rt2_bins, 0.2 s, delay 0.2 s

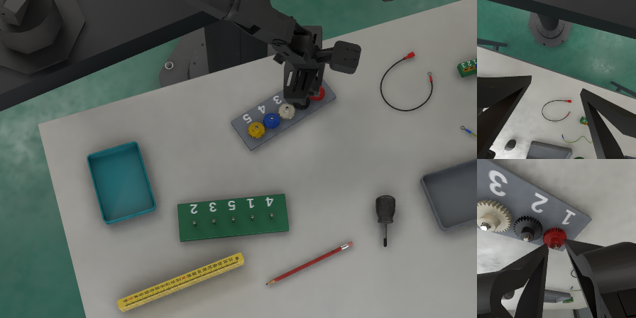R 425 -20 36, 23 29 -93, -78 62 0, 22. L 313 111 172, -5 1 -100, 5 100 1, 66. Camera 951 -413 1416, -31 13 -94, 42 91 -1

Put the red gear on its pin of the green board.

0 128 128 128 128 128 128 170 128 128 128 128 128 128 0
